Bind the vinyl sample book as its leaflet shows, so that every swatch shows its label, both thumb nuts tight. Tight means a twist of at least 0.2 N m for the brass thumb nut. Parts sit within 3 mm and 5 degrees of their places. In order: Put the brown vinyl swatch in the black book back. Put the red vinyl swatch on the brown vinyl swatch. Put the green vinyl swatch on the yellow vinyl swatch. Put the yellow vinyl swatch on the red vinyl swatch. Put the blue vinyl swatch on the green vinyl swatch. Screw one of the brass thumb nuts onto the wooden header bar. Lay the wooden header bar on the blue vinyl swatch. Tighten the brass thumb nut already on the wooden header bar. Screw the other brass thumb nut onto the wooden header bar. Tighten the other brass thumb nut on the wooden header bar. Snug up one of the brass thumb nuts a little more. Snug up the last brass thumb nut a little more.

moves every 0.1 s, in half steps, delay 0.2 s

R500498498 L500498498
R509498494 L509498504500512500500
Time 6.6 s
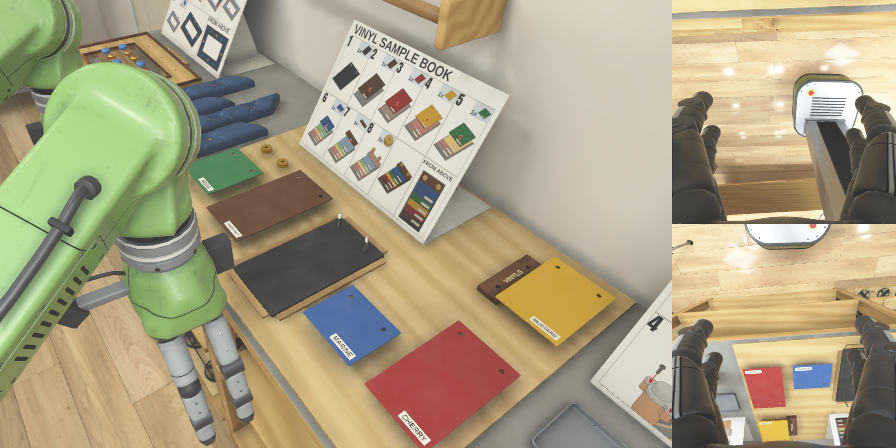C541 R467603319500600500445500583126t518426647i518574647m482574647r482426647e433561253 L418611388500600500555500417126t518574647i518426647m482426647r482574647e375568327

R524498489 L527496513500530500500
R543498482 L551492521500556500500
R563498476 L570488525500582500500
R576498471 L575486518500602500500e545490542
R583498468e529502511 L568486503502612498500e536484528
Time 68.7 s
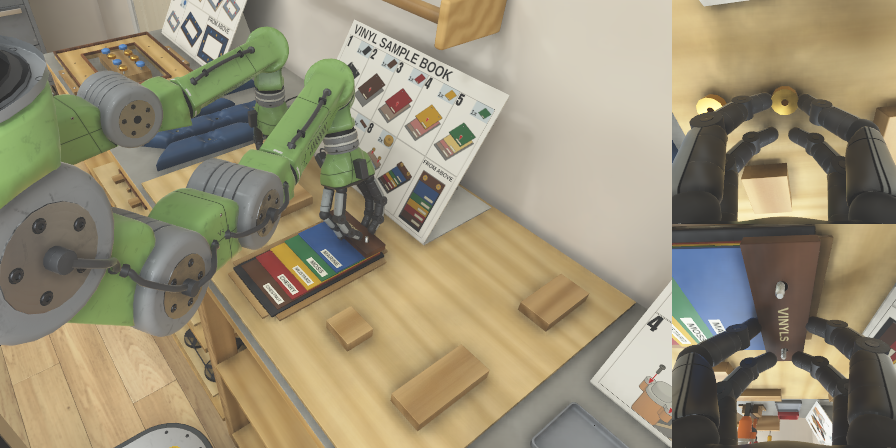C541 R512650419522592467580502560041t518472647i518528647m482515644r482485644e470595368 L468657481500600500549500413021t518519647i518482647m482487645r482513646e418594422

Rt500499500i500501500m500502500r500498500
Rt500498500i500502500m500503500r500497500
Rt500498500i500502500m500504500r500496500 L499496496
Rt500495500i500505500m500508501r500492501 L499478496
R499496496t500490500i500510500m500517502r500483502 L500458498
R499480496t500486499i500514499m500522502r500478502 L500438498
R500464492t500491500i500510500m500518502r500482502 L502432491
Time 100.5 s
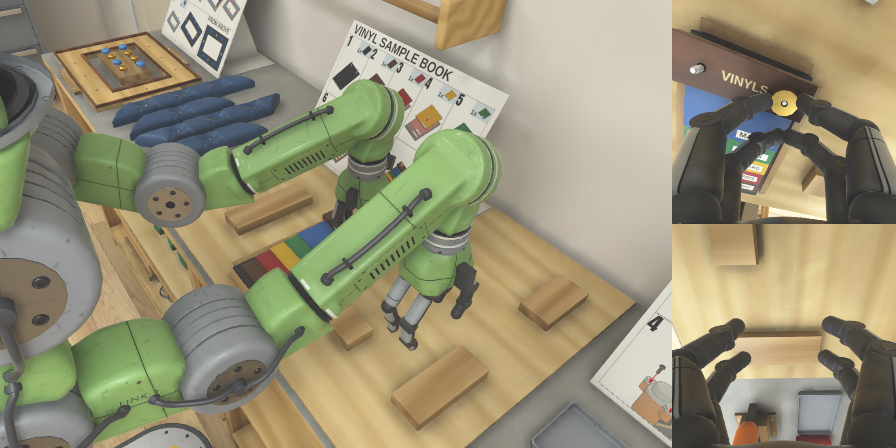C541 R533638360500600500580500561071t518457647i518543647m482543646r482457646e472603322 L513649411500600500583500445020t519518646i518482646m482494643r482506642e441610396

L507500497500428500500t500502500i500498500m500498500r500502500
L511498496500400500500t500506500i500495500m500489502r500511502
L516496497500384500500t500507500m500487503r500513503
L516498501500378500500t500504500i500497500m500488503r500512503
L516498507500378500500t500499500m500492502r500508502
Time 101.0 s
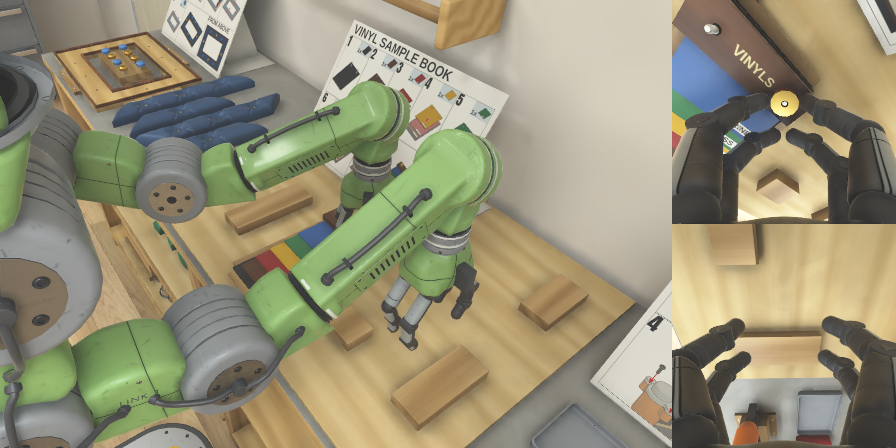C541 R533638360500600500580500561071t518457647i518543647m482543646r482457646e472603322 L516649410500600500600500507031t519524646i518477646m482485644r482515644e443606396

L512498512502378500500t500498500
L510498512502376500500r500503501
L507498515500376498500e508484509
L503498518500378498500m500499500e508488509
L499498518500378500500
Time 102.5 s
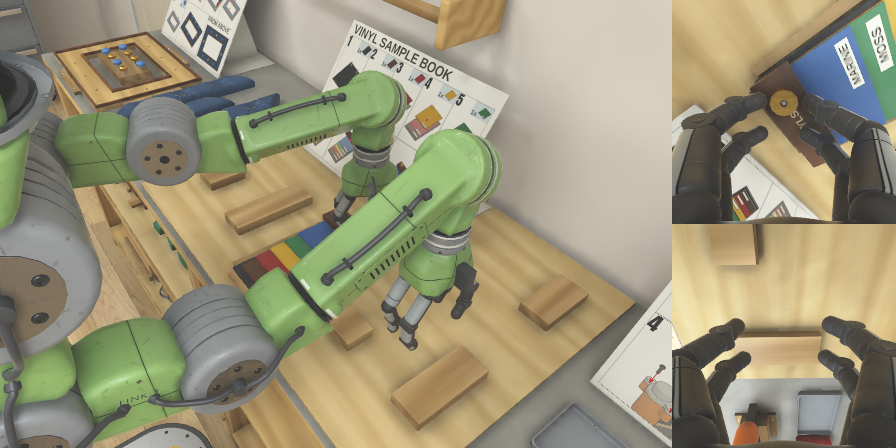C541 R533638360500600500580500561071t518457647i518543647m482543646r482457646e472603322 L515649419500600500401500487032t519524646i518476646m482476646r482523647e441593399

L484498489500378500500
L487500486500376500500e493498493
L491500483500378500500e495502493
L495500483500390500500e499504494
L497496484500408500500e501500496
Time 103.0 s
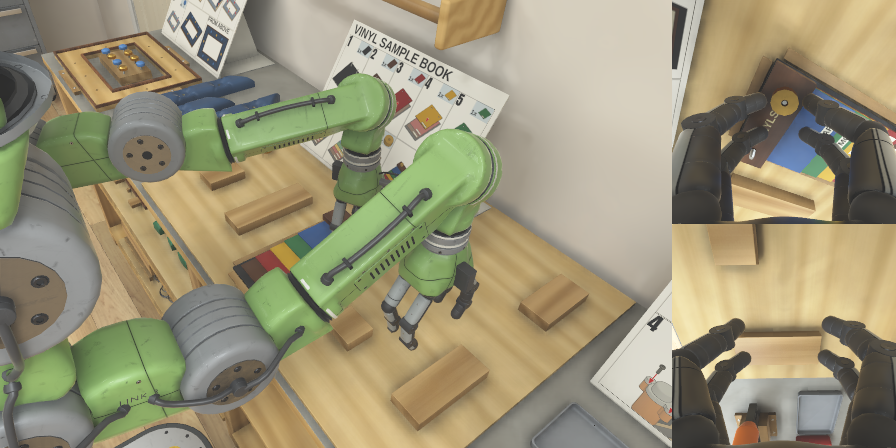C541 R533638360500600500580500561071t518457647i518543647m482543646r482457646e472603322 L511649416500600500477500403032t519524646i518476646m482476646r482523647e436591397

L498498490500444500500
L499498496500478500500
hold
hold
Lt500498500i500502500m500502500r500497500
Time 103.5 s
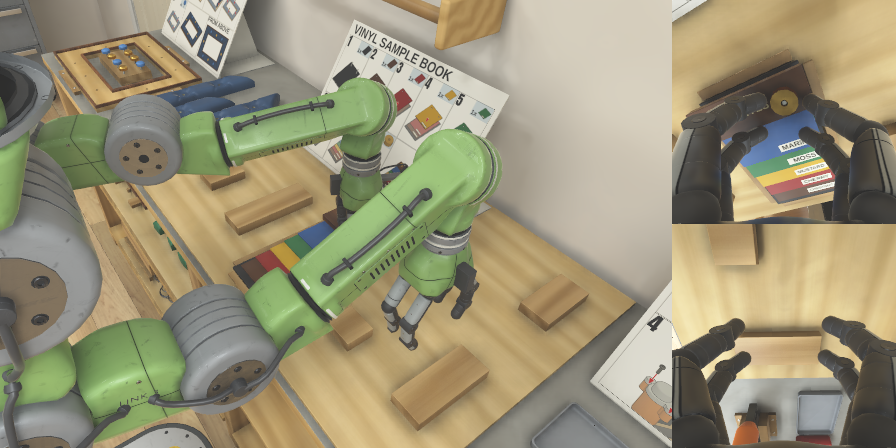C541 R533638360500600500580500561071t518457647i518543647m482543646r482457646e472603322 L511649414500600500520500402032t519524646i518476646m482476646r482523647e436591396

L496498501t500492500i500508500m500508500r500492500
Lt500489500i500512500m500512500r500488500
L498498500498500498500i500508500m500508500r500493500
L498500500t500494497i500510496m500509496r500490496
L496500503500506500500t500485492i500524488m500520489r500480489
L497500507500536500500t500476487i500535479m500529482r500470481
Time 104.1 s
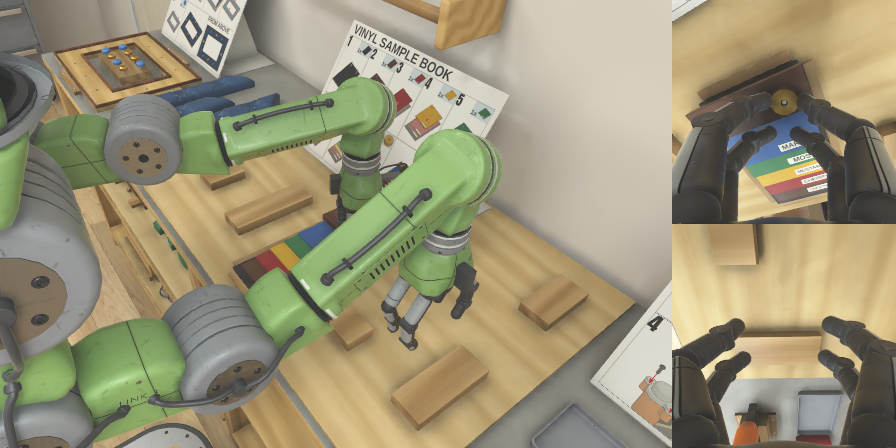C541 R533638360500600500580500561071t518457647i518543647m482543646r482457646e472603322 L511649413500600499520499402020t519518647i518482647m482487646r482513646e436591397

L498498511500570500500t500475487r500476485
L501498514500596500500t500473487i500536480m500524486r500476486
L503498516500610500500
L507496515500616500500
L509496513500618498500
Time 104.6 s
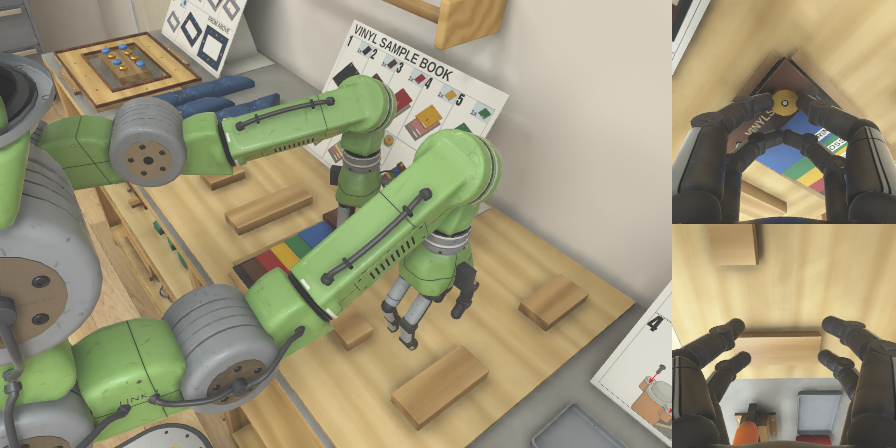C541 R533638360500600500580500561071t518457647i518543647m482543646r482457646e472603322 L511649416500600499458499409017t519517646i518483646m482495641r482505642e437593398

L512498510500620498500
L514498508500620500500
L515496503500618500500
L514498499500618498500
L514498497500620498500
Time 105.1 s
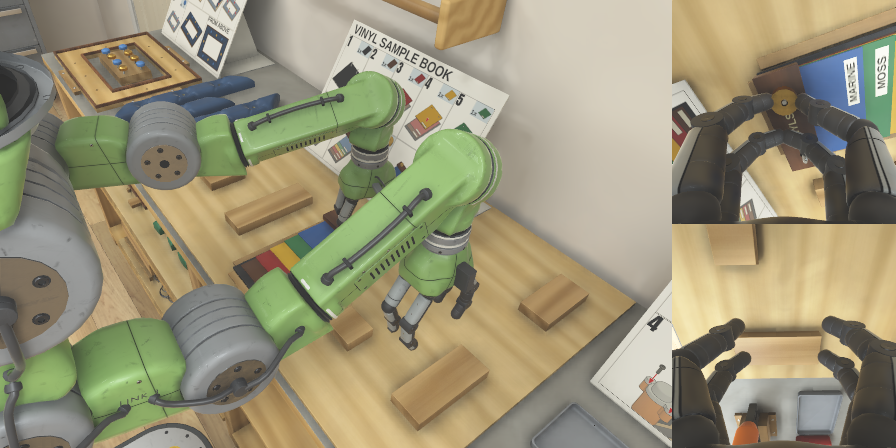C541 R533638360500600500580500561071t518457647i518543647m482543646r482457646e472603322 L515649419499600500400499492017t519516646i518483646m482495642r482505642e441595400

L513496493500620500500
L512496490500618500500
L510498486500618500500
L505496485500620498500
L503496483500620498500
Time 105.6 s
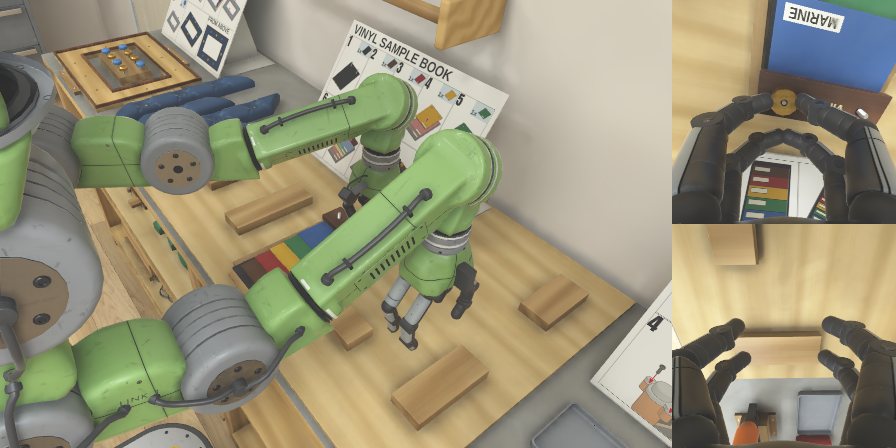C541 R533638360500600500580500561071t518457647i518543647m482543646r482457646e472603322 L519650417499600500444499583017t519516646i518483646m482495642r482505642e445597399

L499498482500618500500
L495496483500618500500
L491496483500620500500
L487498484500620500500
L485498487500618500500
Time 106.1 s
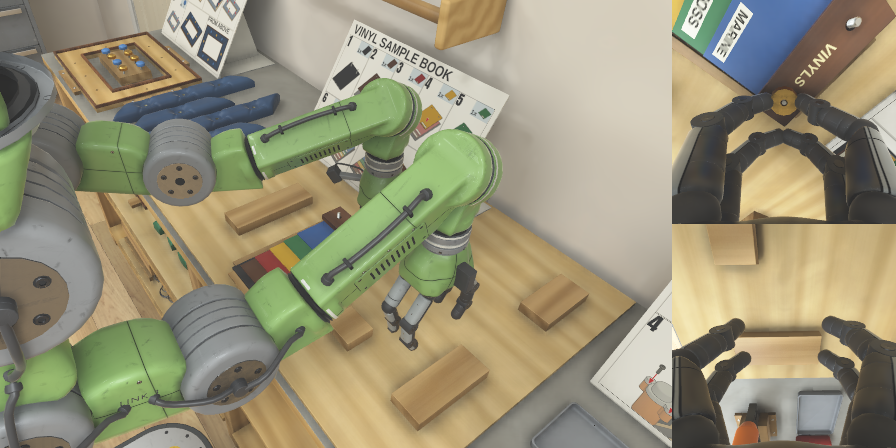C541 R533638360500600500580500561071t518457647i518543647m482543646r482457646e472603322 L520649412500600500545500589017t519516646i518483646m482495642r482505642e445601397

L482498491500616500500
L481496496500608500500
L483498497500592500500i501537479r500476485
L490498500500556500500
L494496501500524500500
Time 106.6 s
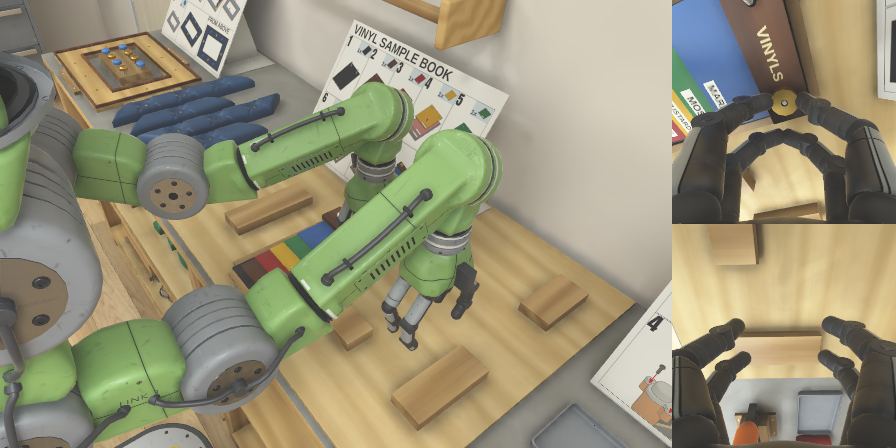C541 R533638360500600500580500561071t518457647i518543647m482543646r482457646e472603322 L516649410500600500598500521018t520517646i518483646m482495642r482505642e443606396

Lt498474487i501537479
Li501537479
L496498503500508500500i502537479
L492498502500542500500i502537479
L486496503502572500500t497474487i502537479
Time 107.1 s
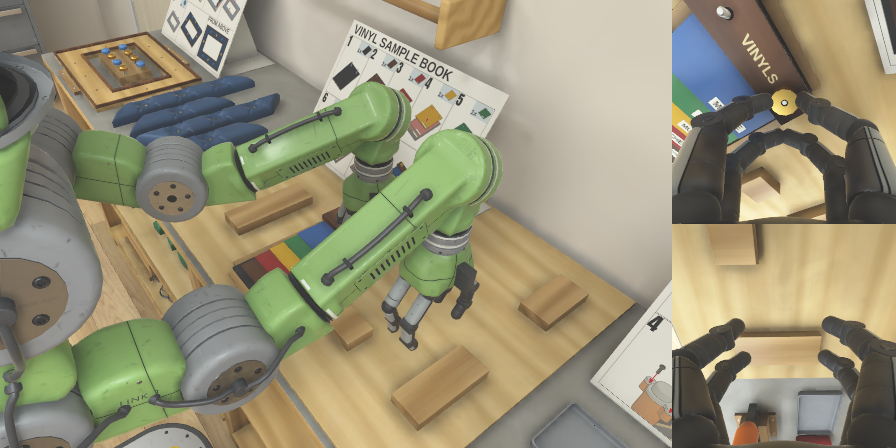C541 R533638360500600500580500561071t518457647i518543647m482543646r482457646e472603322 L516649410500600500600500503018t521517646i518483646m482495642r482505642e442607396

L488498502502560498500i502537479
Li502535480
L493498495498506500500i502533481
Li502533481
Li502533481
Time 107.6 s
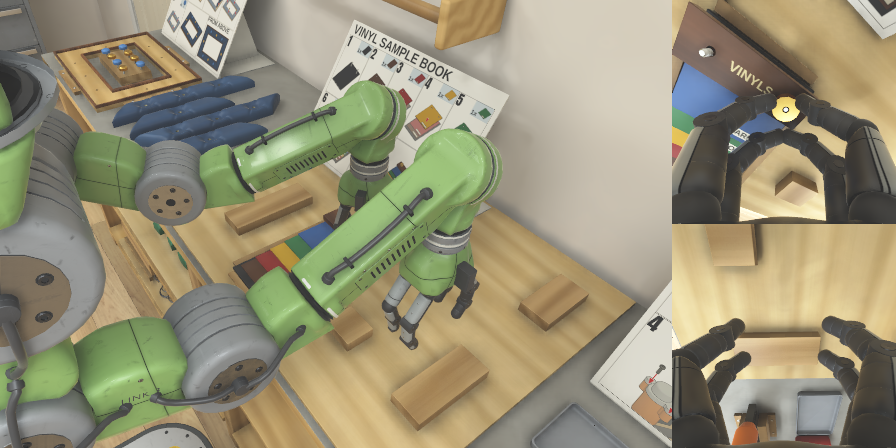C541 R534638360500600500580500561071t518457647i518543647m482543646r482457646e472603322 L514649411501600500595499468015t519517646i518486645m482495642r482505642e441609396

Li502533481
L496498499500500500500i502533481
Li502533481
Lt500473486i502533481
Li502532481
L498498498i502532481
Li502532481
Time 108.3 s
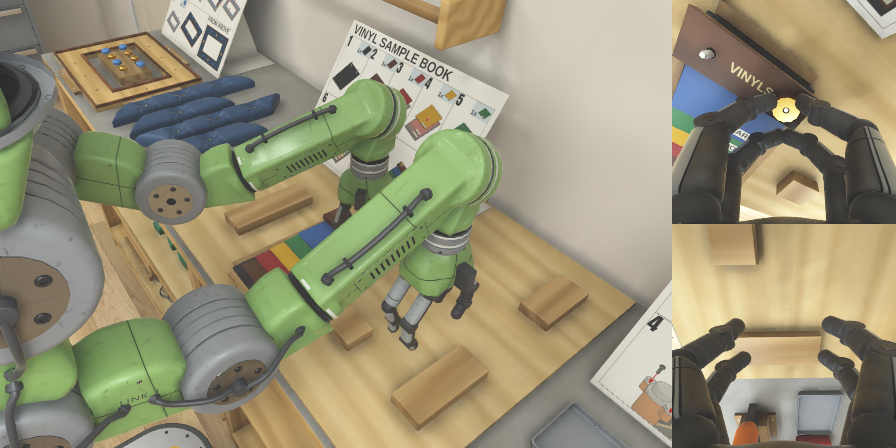C541 R533638360500600500580500561071t518457647i518543647m482543646r482457646e472603322 L514649411501600500595500467014t519517646i518486645m482495642r482505642e441608396

L496498499m500523486r500477485
Lt499475487m500522486
Lt499476488i500531483m500521487r500479486
L495498495t499488495i500516493m500509494r500491494
L494500491t501500500i500500501m500497500r500503500
Lt500501500i500499500m500496500r500504500
Lt500500499i500498500m500495501r500505501
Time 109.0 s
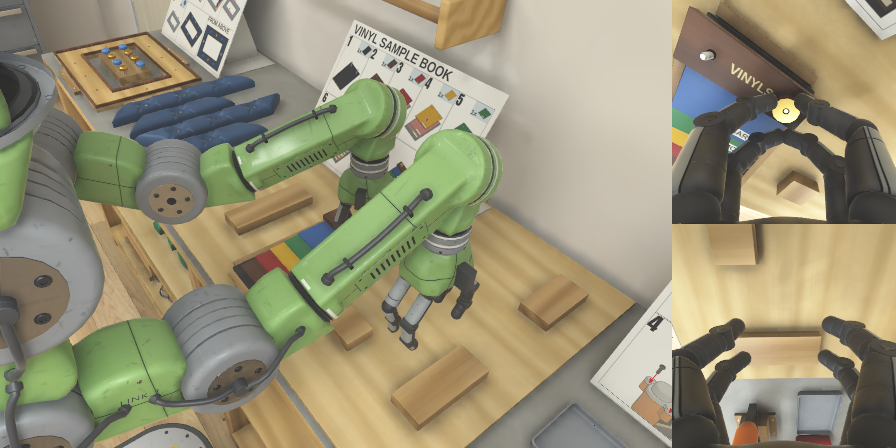C541 R534638360500600500580500561071t518457647i518543647m482543646r482457646e472603322 L514649411500600500594500467015t519518646i518486646m482494641r482506642e441608396

L497500493t499500499i500498499m500496500
Lt499501499i500497499m500496500r500504500
L497486496t499508500i500490501m500487503r500514503
L496466499500498500500t499511500i500488501m500485504r500516503
L490458510500478500500t499510500i500491501m500486503r500515503
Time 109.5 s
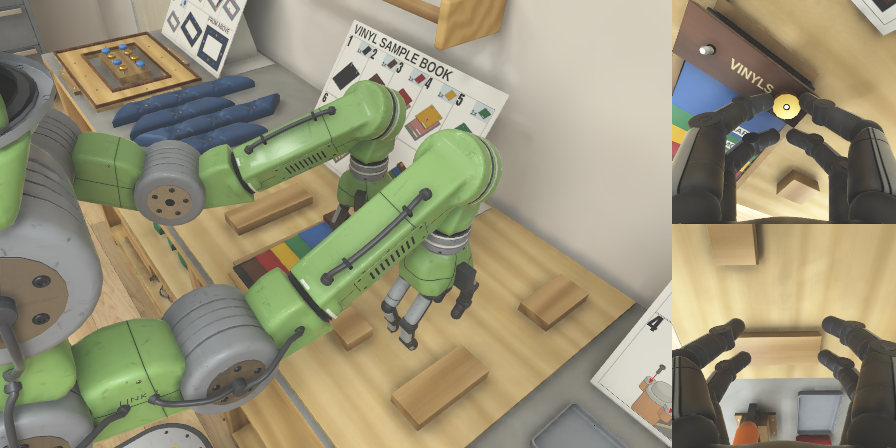C541 R533638360500600500580500561071t518457647i518543647m482543646r482457646e472603322 L514648410500600500594500467025t519522646i518481645m482486642r482513643e441608396

L481464526500446500500t500502500m500492502r500509502
L469478542498418500500t500498500m500496501
L465490551498402500500m500498501
L463498552500396502500
L463500552500394502500r500499500
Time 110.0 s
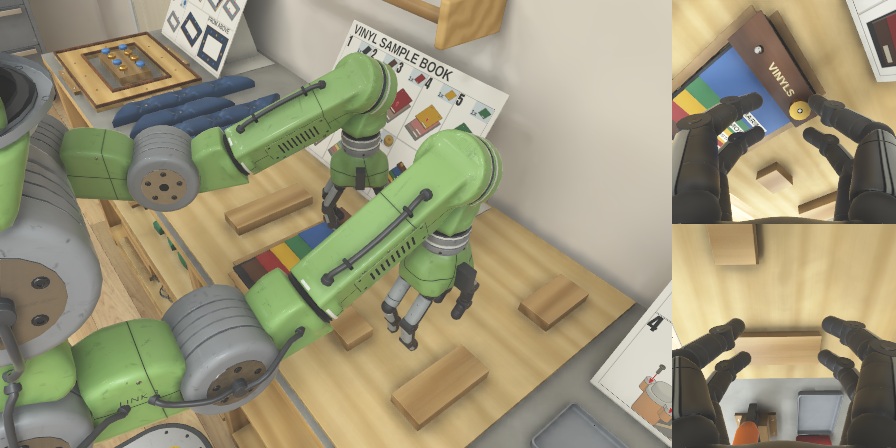C541 R533638360500600500580500561071t518457647i518543647m482543646r482457646e472603322 L509641418501600500598499518040t518529646i518472646m482472646r482528646e438603399

L461500554500392500500
L461500554500394500500
L463500552500394500500
L463500552500394502500
L463500552500394502500
